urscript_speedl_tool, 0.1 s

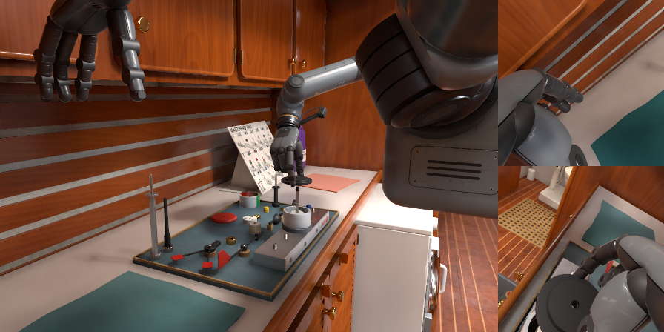R 116 209 889, 17 98 -9, -45 0 -89, 51, tips 17 -1 123, 27 88 125, 6 45 63, -14 43 56. L -181 -7 446, 0 100 1, 87 1 -50, 96, tips 17 13 122, 29 -106 123, 6 -107 125, -18 -107 121. Base. Camera 390, 0 20 98, 100 1 0

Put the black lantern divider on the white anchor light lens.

speedl(in_tool([0.009, -0.005, 0.010, 0.00, 0.00, 0.00]), a=5) # right
rq_move(160) # right
set_thumb([0.000, 0.000, 0.000]) # right
set_index([0.000, 0.000, 0.000]) # right
set_middle([0.000, 0.000, 0.000]) # right
set_ring([0.000, 0.000, 0.000]) # right
speedl(in_tool([0.000, 0.000, 0.000, 0.00, 0.00, 0.00]), a=5) # left
rq_move(0) # left
set_thumb([0.000, 0.000, 0.000]) # left
set_index([0.000, 0.000, 0.000]) # left
set_middle([0.000, 0.000, 0.000]) # left
set_ring([0.000, 0.000, 0.000]) # left
set_base([0.000, 0.000, 0.00])
